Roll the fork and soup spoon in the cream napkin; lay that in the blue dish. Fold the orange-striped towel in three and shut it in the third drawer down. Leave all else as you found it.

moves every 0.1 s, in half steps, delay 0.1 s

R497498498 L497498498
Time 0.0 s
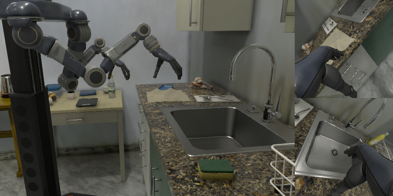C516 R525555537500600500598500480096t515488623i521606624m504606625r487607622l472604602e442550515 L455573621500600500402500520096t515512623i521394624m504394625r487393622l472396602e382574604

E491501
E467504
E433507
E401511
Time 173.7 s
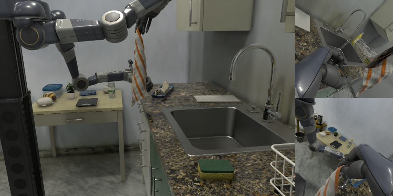C516 R491502555464593510462476589000t513547623i523550626m502548626r487547622l472549609e470498486 L495577583495517402400500505030t515475625i521431625m504431625r488431622l472428610e399576606

hold
hold
hold
hold
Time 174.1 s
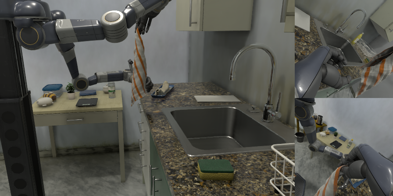C516 R491502555464593510462476589000t513547623i523550626m502548626r487547622l472549609e470498486 L495577583495517402400500505030t515475625i521431625m504431625r488431622l472428610e399576606

hold
hold
hold
hold
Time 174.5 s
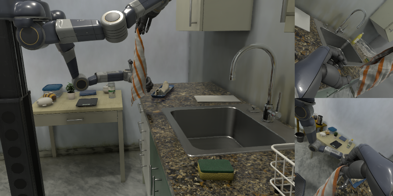C516 R491502555464593510462476589000t513547623i523550626m502548626r487547622l472549609e470498486 L495577583495517402400500505030t515475625i521431625m504431625r488431622l472428610e399576606

L499500476490496499500t500503500i500497500m500498500r500497500l500498500
L501504454482492501500
L499504444478492501500m500498500
L501502444478492499500
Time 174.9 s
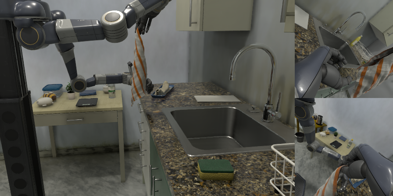C516 R491502555464593510462476589000t513547623i523550626m502548626r487547622l472549609e470498486 L495577575499506400400500501035t515478625i521428625m504429625r488428622l472426610e396577601

L501502444478490499500
L501502444478490501500
L501500446480492501500
L501496450484494501500
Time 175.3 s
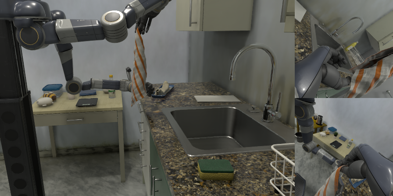C516 R491502555464593510462476589000t513547623i523550626m502548626r487547622l472549609e470498486 L497577563506490401400500494035t515478625i521428625m504428625r488428622l472426610e391579596

L501490456492496500500
L498486462
L498482466
L500482468
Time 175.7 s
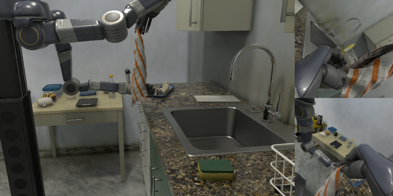C516 R491502555464593510462476589000t513547623i523550626m502548626r487547622l472549609e470498486 L497574554508487401400500492035t515478625i521428625m504428625r488428622l472426610e390579594

L499488480
hold
hold
Lt500494500i500504500m500504500r500505500l500504500
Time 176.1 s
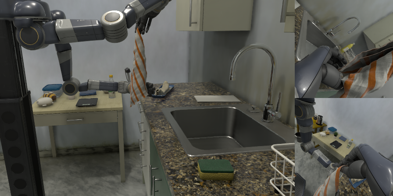C516 R491502555464593510462476589000t513547623i523550626m502548626r487547622l472549609e470498486 L497573552508487401400500492035t515478625i521428625m504428625r488428622l472426610e390579594

Lt500493500i500505500m500505500r500506500
Lt500494500i500505500m500505500r500506500l500505500
Lt500495500i500505500m500505500r500506500l500505500
Lt500495500i500505500m500505500r500506500l500505500
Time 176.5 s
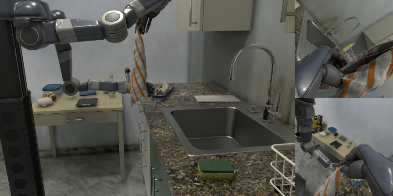C516 R491502555464593510462476589000t513547623i523550626m502548626r487547622l472549609e470498486 L497573552508487401400500492022t515471625i521434625m504434625r488435622l472432610e390579594

Lt500495500i500505500m500505500r500506500l500506500
Lt500495500i500505500m500505500r500506500l500506500
Lt500495500i500505500m500505500r500506500l501506500
Lt500495500i500505500m500505500r500506499l501506500
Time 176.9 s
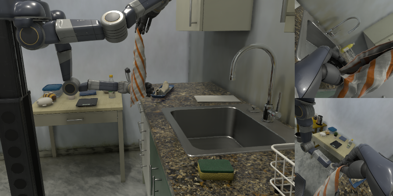C516 R491502555464593510462476589000t513547623i523550626m502548626r487547622l472549609e470498486 L497573552508487401400500492009t515465625i521441625m504441625r488443622l472439610e390579594

Lt500494500i500505500m500505500r500506499l500506500
Lt500494500i500505500m500505500r500505500l500506500
Lt500493500i500506500m500505500r500504500l500506499
Li500506500m500506500r500505500l500506499
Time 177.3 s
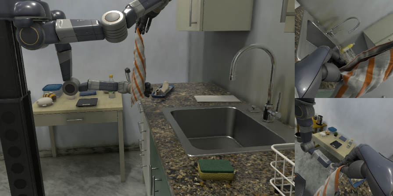C516 R491502555464593510462476589000t513547623i523550626m502548626r487547622l472549609e470498486 L497573552508487401400500492000t515460626i521445626m504446626r488449622l472447609e390579594

Lt500493499i500508498m500506499
Lm500504499
Lt502479493i498512496m500507497
Lt504466486i497517493m501510495
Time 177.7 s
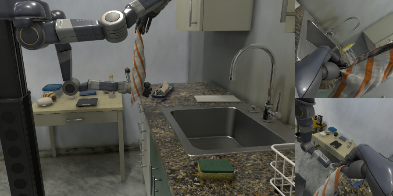C516 R491502555464593510462476589000t513547623i523550626m502548626r487547622l472549609e470498486 L497573552508487401400500492000t514461626i522449626m504449627r488453622l472451609e390579594

Lt506458479i497522489m501512493
Lt506459480
Lm503513493
hold
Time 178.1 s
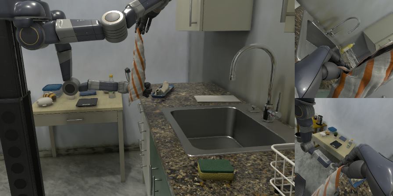C516 R491502555464593510462476589000t513547623i523550626m502548626r487547622l472549609e470498486 L497573552508487401400500492000t513455625i522450626m501449627r488453621l472451609e390579594

hold
hold
hold
hold
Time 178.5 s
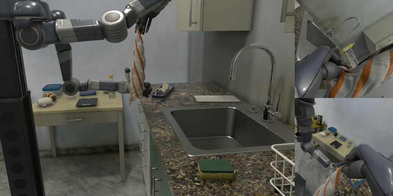C516 R491502555464593510462476589000t513547623i523550626m502548626r487547622l472549609e470498486 L497573552508487401400500492000t513455625i522450626m502448627r488453621l472451609e390579594

hold
hold
hold
hold
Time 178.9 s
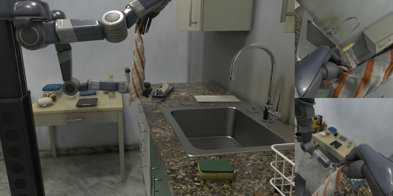C516 R491502555464593510462476589000t513547623i523550626m502548626r487547622l472549609e470498486 L497573552508487401400500492000t513455625i522450626m502448627r488453621l472451609e390579594

R495508484498514498500 L491496511512498493500
R494516470494528498500 L486492525527496488500
R492518459494534498500 L484490529535496484500
R492518459494534496500 L484490527535496484500
